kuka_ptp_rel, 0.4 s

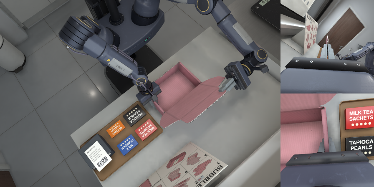R joints -7 40 0 111 -71 23 -112, 512 -156 22, 37 -1 -93, 1 -100 1, 9. L joints 8 74 2 34 77 87 108, 703 56 229, 11 -98 14, -80 0 60, 2. Torso joints 479. Base. Camera 821 -306 1051, -37 12 -92, 61 78 -14

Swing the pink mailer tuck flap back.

R: GRIP(0.0)
L: PTP_REL {A1 0.64, A2 -0.10, A3 2.22, A4 0.31, A5 -1.39, A6 3.33, A7 -21.55}
L: GRIP(0.0)
